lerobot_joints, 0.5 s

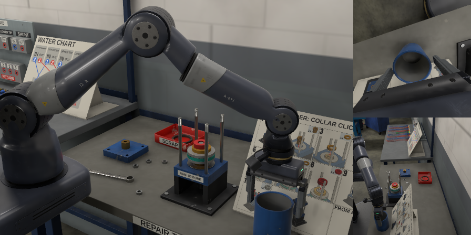R joints 64 63 54 0 63 -65, 318 -539 101, 0 0 -100, -1 100 0, 110. Torso joints 561. Base. Camera -528 -850 665, 77 53 -36, 57 -82 -2
{"j1.pos": 64.4, "j2.pos": 63.4, "j3.pos": 53.9, "j4.pos": 0.0, "j5.pos": 62.6, "j6.pos": -64.7, "grip.pos": 100, "t1.pos": 561.2, "forward.pos": 0.0, "left.pos": 0.0, "turn_left.pos": 0.0}

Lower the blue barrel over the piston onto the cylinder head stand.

{"j1.pos": 64.4, "j2.pos": 64.1, "j3.pos": 54.0, "j4.pos": 0.0, "j5.pos": 61.8, "j6.pos": -64.7, "grip.pos": 69, "t1.pos": 561.2, "forward.pos": 0.0, "left.pos": 0.2, "turn_left.pos": 0.0}
